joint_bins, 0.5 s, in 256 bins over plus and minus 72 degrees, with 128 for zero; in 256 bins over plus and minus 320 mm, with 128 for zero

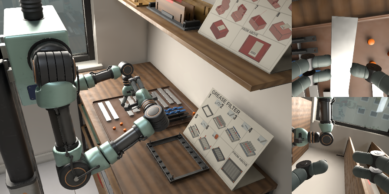R joints -5 13 119 99 -82 -82, 384 -46 414, 5 100 -2, -26 3 96, 33, tips 0 -26 129, 12 25 131, -12 25 131. L joints 6 3 94 17 -93 -8, 479 195 120, 12 -25 -96, -98 15 -16, 23, tips 0 21 129, 12 -19 130, -12 -19 130. Torso joints 945. Base. Camera 28 -943 974, 35 77 -53, 92 -40 2

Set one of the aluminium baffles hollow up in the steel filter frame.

147 125 117 127 124 141 67 128 128 128 128 128 128 128 128 128 133 126 142 170 129 104 17 128 128 128 128 128 128 128 128 128 128 128 128 128
